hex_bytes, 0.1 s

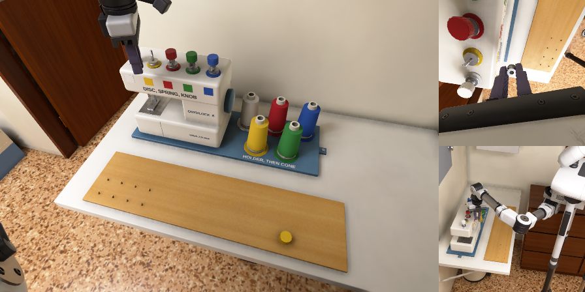R -192 310 510, 0 100 -1, 16 -1 -99, 14. Base. Camera 588, -1 76 65, 100 1 0

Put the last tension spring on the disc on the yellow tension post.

861742793804805725E47800800800
